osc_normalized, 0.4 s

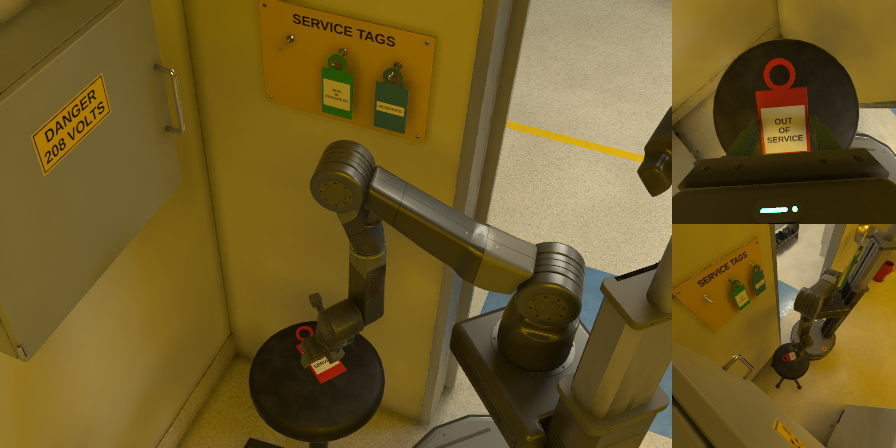R 337 356 645, 35 7 -93, 18 -98 0, 69. Camera -685 728 2167, 65 -26 -71, -37 -93 1

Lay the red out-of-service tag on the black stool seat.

[0.000, 0.005, -0.059, 0.000, 0.000, 0.000, -0.21]
